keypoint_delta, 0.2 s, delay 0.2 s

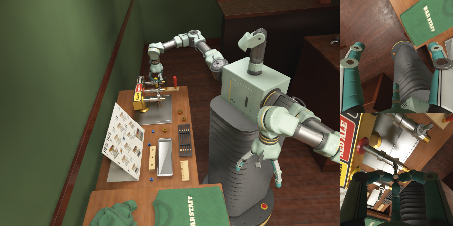R -161 943 1469, 0 100 0, 100 0 2, 15, tips 0 -16 132, 13 7 132, -13 6 132. L 273 753 547, 0 100 0, -100 0 3, 142, tips 0 82 147, 71 -41 147, -71 -41 147. Base. Camera 1204, -5 65 76, 100 8 0

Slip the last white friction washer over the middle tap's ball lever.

R500509500514501500485501499t500505497i495496496m505496496 L500500500500500500500500500 B500500500
